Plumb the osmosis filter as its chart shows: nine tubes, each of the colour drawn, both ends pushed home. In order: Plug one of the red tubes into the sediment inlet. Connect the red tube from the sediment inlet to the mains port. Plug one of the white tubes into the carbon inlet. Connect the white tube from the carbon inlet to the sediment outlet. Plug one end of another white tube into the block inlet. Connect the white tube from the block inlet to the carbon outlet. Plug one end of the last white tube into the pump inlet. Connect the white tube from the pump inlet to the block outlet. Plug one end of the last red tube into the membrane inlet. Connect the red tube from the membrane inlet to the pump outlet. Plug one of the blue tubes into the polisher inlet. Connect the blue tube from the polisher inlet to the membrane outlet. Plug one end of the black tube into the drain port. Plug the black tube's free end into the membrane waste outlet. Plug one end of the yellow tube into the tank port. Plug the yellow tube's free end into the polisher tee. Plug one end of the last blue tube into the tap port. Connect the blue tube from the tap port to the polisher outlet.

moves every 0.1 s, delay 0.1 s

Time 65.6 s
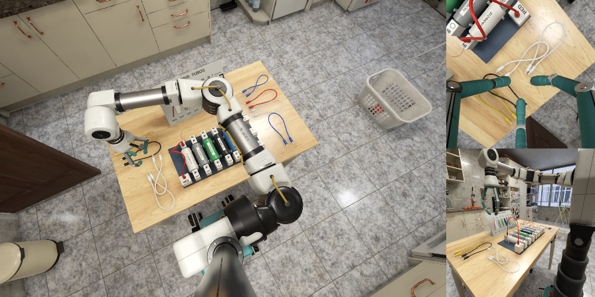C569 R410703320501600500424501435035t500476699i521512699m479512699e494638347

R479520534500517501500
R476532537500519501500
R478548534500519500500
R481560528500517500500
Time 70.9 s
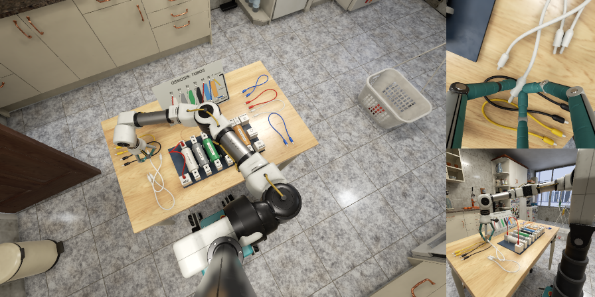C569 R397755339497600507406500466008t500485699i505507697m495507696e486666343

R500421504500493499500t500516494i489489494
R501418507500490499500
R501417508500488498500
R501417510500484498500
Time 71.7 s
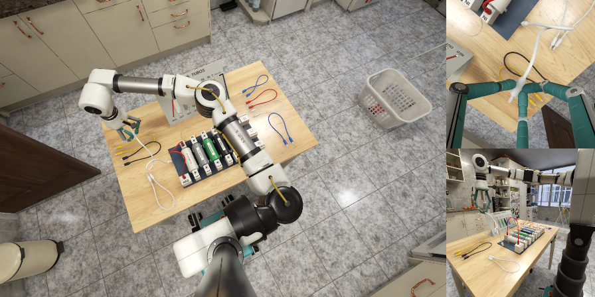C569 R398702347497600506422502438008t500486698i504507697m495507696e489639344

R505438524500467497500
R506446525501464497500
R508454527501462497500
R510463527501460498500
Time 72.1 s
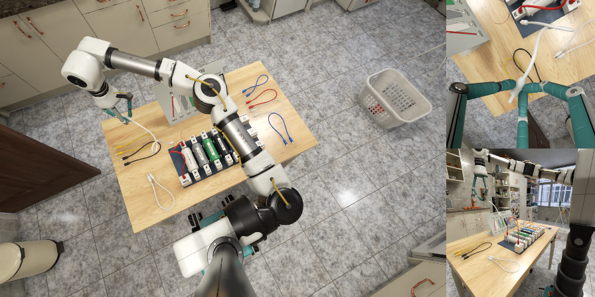C569 R400682355498600505451503413008t500486698i504507697m495507696e488629342

R513471528500459498500t500515495m511490494
R515479526500458498500
R517486524500458497500
R518491521500458498500
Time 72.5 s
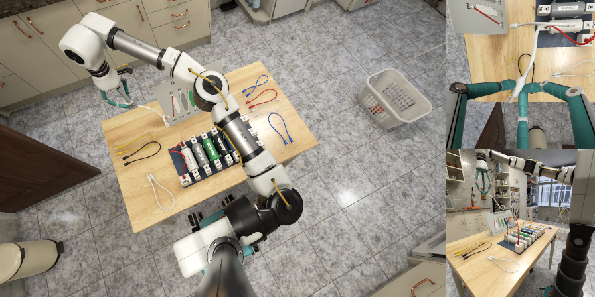C569 R404673365498600504496504400008t500486699i504507697m496507696e489624341

R520494519501458498500
R523496517501458498500
R525498514501457498500
R526500511500457498500
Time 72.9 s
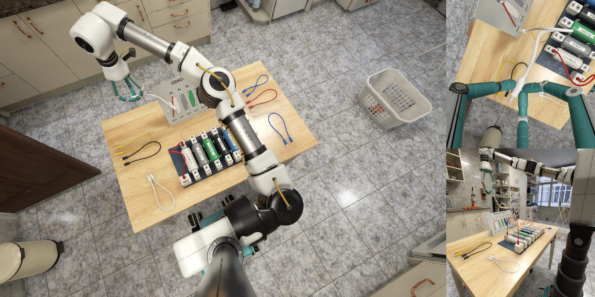C569 R412671372498600503549504413008t500486699i504507697m496507696e496623344

R527502508500458498500
R529503506499458498500
R530503504499458498500
R531503501499458498500
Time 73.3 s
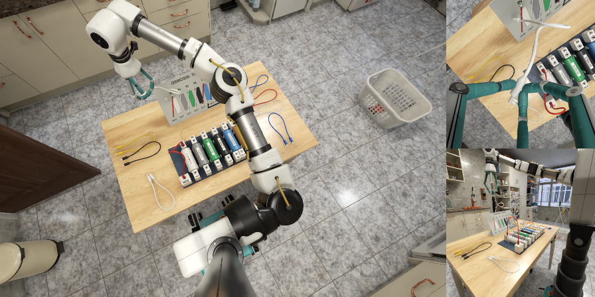C569 R422672375499600502584502446008t500486699i504507697m496507696e505625349

R532503498499458499500
R532504496499458499500e534504512
R532506495499459499500e535501510
R526506495500467499500e529499507
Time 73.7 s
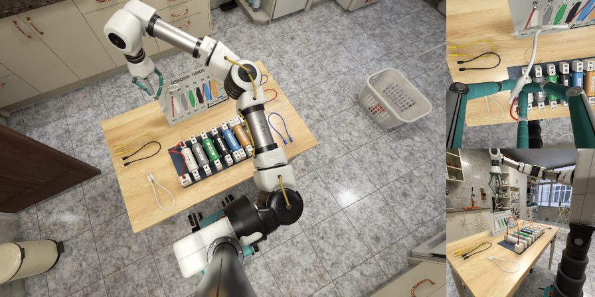C569 R431674375499600501599501486008t500486699i504507697m496507696e513626352

hold
R505500497500492500500
R500499497
hold
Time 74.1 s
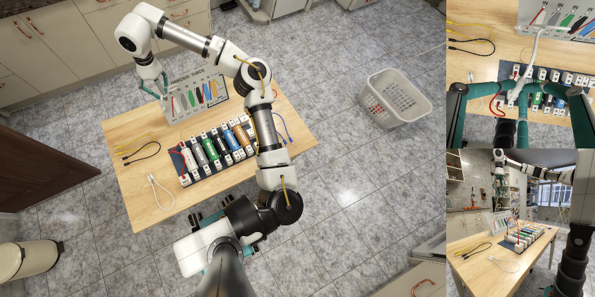C569 R436675374499600501600501509008t500486699i504507697m496507696e520626354

hold
hold
hold
R507506497500490500500
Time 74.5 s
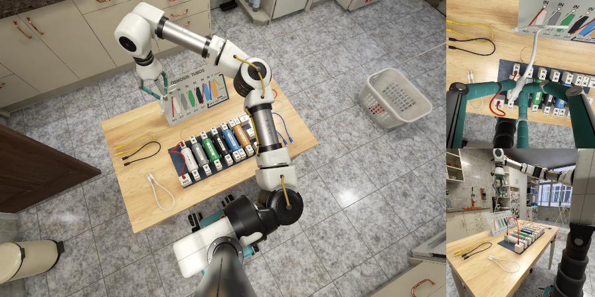C569 R436675374500600500600500509008t500486699i504507697m496507696e520626354

R514514495500481500500
R519523495500477500500
R518529495499478500500
R515536495499483499500
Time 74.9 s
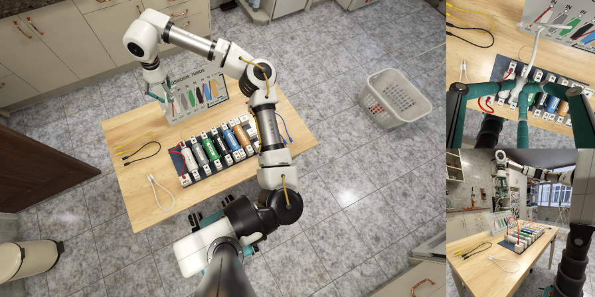C569 R441680373499600500596500528008t500486699i504507697m496507696e525628356

R512541496499487499500
R511548496500491500500
R510553498
R511557498
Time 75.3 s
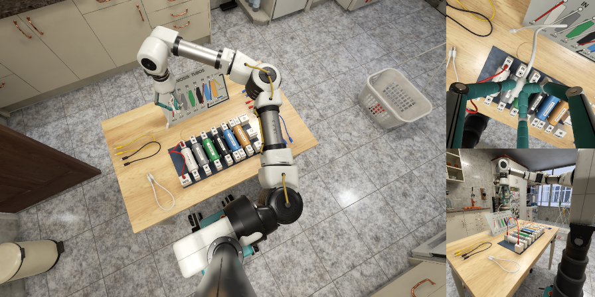C569 R445695372500600500591500542008t500486699i504507697m496507696e531636358

R512559499
R513560498
R515560499
R516558499500499501500
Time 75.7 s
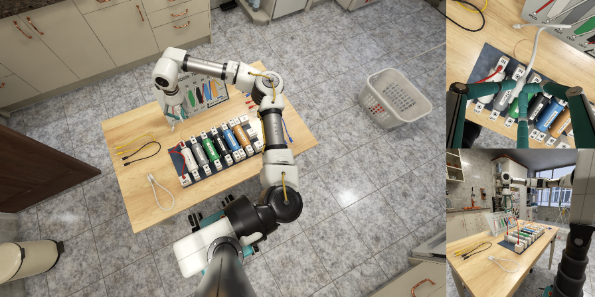C569 R449715372500600500590500543008t500486699i504507697m496507696e536646360

R517555499501498502500e522525500
R516551498502496504500m510489495
R514546497503494506500
R512539496504492509500
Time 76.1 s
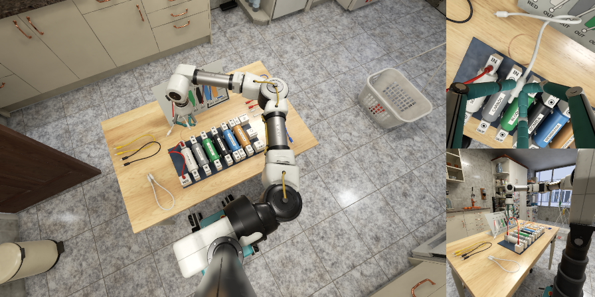C569 R454734372497600501589502545008t500486699i504507697m496507696e543654360

R510533495506490512500
R507527494507488514500
R505521493509486516500
R501515493511483518500
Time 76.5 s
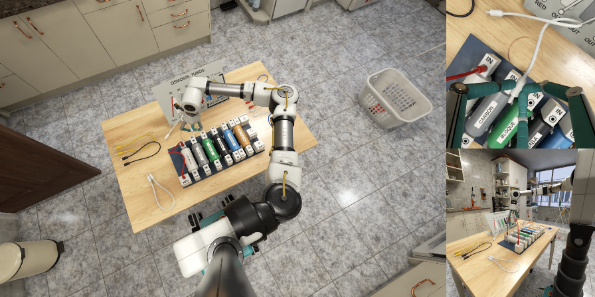C569 R457745371483598506582510556008t500486699i504507697m495507696e555661358

R500511492513482520500
R498507491515481521500
R498505491516481522500
R497505491517482521500
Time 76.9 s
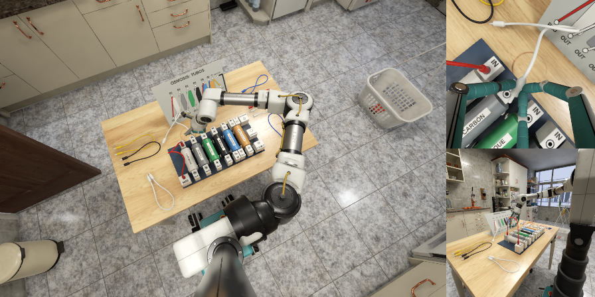C569 R455749370460590515565517574008t500486699i504507697m495507696e569666354

R497506491518483521500
R497507491518484519500
R497507492518486518500
R498507493516488515500
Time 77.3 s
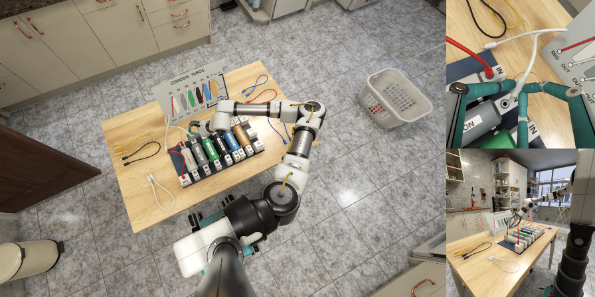C569 R452751368435572522544512589008t500486699i504507697m495507696e584672346

R498507493514490513500
R498506494512492511500
R498506494510493509500
R499505496508495507500
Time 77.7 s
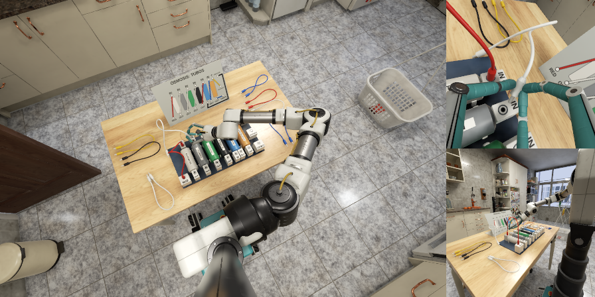C569 R450752367424560525534504594008t500486699i504507697m495507696e588676343

R499504497505497505500
R499502498
R499501498
R499500498501500500500
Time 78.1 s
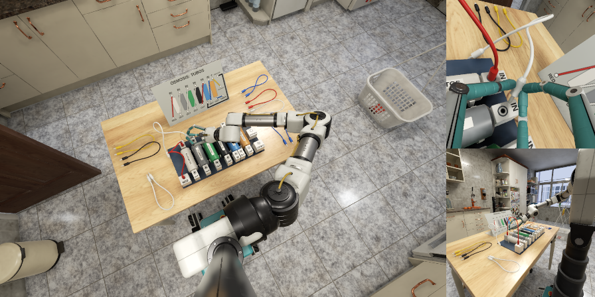C569 R450753366420555525530501595008t500486699i504507697m496507696e590678341

hold
hold
hold
R505503496501500505500t500519493i484486491m516486491
